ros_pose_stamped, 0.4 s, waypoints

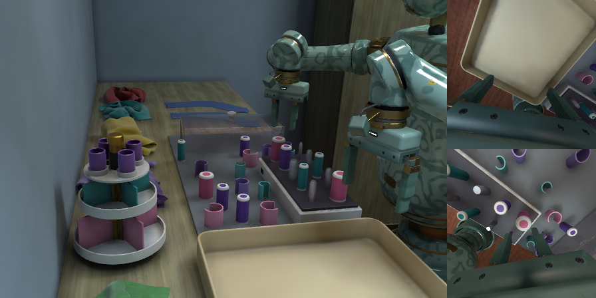R 420 -149 947, 0 1 -100, 79 -62 -1, 42. L 415 364 994, 0 1 -100, 35 -94 -1, 110. Base. Camera 797 1009 1331, -17 -92 -36, -99 16 4
right_pose: {position: {x: 0.4196, y: -0.1490, z: 0.9469}, orientation: {x: -0.899, y: -0.438, z: -0.001, w: 0.004}}
right_gripper: {position: 0.0419}
left_pose: {position: {x: 0.4155, y: 0.3638, z: 0.9935}, orientation: {x: -0.984, y: -0.179, z: -0.002, w: 0.003}}
left_gripper: {position: 0.1100}
base: {forward: 0.0000, left: 0.0000, turn_left: 0.000}

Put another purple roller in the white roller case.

right_pose: {position: {x: 0.4859, y: -0.2839, z: 0.8948}, orientation: {x: -0.916, y: -0.400, z: -0.003, w: 0.000}}
left_pose: {position: {x: 0.4151, y: 0.3638, z: 0.9935}, orientation: {x: -0.984, y: -0.179, z: -0.002, w: 0.004}}
base: {forward: -0.0001, left: -0.0001, turn_left: 0.000}
